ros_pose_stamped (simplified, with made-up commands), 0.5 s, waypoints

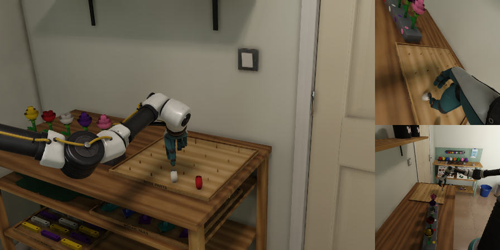R 479 -614 95, 0 1 -100, 96 27 0, 32, tips 15 23 124, 23 70 125, 7 70 125, -10 40 66, -21 39 59. Base. Camera -713 -872 693, 92 15 -37, 15 -99 -5
pose: {position: {x: 0.4792, y: -0.6143, z: 0.0952}, orientation: {x: -0.606, y: -0.796, z: -0.003, w: 0.001}}
gripper: {position: 0.0323}
thumb: {thumb_x: 0.0152, thumb_y: 0.0230, thumb_z: 0.1241}
index: {index_x: 0.0234, index_y: 0.0702, index_z: 0.1251}
middle: {middle_x: 0.0066, middle_y: 0.0703, middle_z: 0.1253}
ring: {ring_x: -0.0100, ring_y: 0.0404, ring_z: 0.0658}
little: {little_x: -0.0210, little_y: 0.0394, little_z: 0.0593}
base: {forward: 0.0000, left: 0.0000, turn_left: 0.000}

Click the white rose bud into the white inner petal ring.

pose: {position: {x: 0.4774, y: -0.6158, z: 0.0571}, orientation: {x: -0.606, y: -0.796, z: -0.001, w: 0.000}}
gripper: {position: 0.0322}
thumb: {thumb_x: 0.0152, thumb_y: 0.0225, thumb_z: 0.1238}
middle: {middle_x: 0.0066, middle_y: 0.0702, middle_z: 0.1253}
little: {little_x: -0.0214, little_y: 0.0393, little_z: 0.0587}
